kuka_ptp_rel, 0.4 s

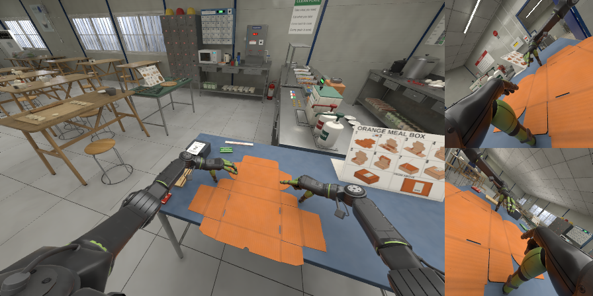R joints 48 26 -37 43 113 -65 -90, 606 -159 42, 18 48 -86, 30 81 51, 73, tips 14 -14 122, 15 105 124, 6 43 75, -10 40 66, -21 39 59. L joints 46 22 -25 41 104 -71 -91, 604 158 45, 18 -51 -84, -27 80 -54, 96, tips 15 14 122, 21 -106 124, 4 -106 125, -13 -107 122, -28 -104 102. Torso joints 443. Base. Camera 104 26 626, 76 23 -61, 29 -96 0

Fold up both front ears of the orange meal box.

R: PTP_REL {A1 -0.19, A2 0.16, A3 -0.01, A4 0.73, A5 -0.11, A6 0.24, A7 0.46}
R: GRIP(73.1)
R: SET_thumb({thumb_x 0.4, thumb_y 1.0, thumb_z 0.6})
L: PTP_REL {A1 -0.20, A2 0.00, A3 0.00, A4 0.25, A5 -0.01, A6 0.13, A7 0.05}
L: SET_thumb({thumb_x -0.4, thumb_y -4.0, thumb_z 0.4})
